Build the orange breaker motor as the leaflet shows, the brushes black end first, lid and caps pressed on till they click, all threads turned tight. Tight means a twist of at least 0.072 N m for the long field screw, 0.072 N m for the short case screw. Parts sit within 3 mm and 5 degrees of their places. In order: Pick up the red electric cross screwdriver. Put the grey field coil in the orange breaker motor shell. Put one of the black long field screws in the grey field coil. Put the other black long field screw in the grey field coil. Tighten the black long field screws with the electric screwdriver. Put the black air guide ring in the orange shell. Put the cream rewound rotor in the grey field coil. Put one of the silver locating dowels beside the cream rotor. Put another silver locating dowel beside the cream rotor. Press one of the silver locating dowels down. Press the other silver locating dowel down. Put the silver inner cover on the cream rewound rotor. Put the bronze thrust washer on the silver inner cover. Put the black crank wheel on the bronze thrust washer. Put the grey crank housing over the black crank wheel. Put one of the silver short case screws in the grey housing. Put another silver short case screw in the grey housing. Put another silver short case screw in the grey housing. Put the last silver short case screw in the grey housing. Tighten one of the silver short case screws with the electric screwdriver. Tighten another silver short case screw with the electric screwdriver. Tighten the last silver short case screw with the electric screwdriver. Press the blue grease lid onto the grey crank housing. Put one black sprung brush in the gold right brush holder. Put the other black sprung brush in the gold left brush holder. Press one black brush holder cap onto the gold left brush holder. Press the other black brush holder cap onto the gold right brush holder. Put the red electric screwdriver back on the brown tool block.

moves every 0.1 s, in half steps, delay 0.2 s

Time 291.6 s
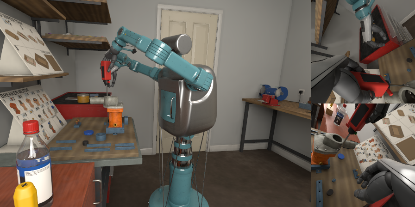C511 R423530566500600500435500424013t515533624i524561625m506561625e455497654 L428504519473593475569500427036t517480624i522429625m505429625e501482461

hold
L504494502
L507492503
L507498503
L504504502t501473493
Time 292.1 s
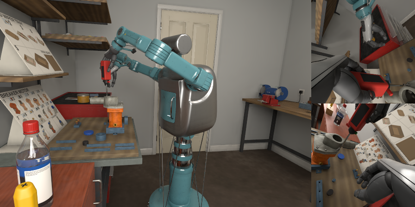C511 R423530566500600500435500424013t515533624i524561625m506561625e455497654 L428503519473593475569500427036t517480624i522429625m505429625e501481461

L501506502
hold
L502498499
hold
hold
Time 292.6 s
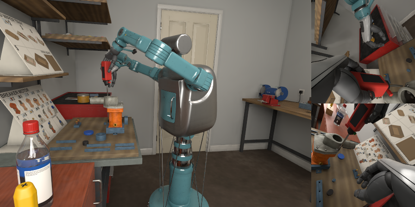C511 R423530566500600500435500424013t515533624i524561625m506561625e455497654 L429504519473593475569500427036t516480624i522429625m505429625e501482461

hold
L506502506498500501500
L512504509497500502500
L515504512498500504500
L514504510
L509502506498500501500
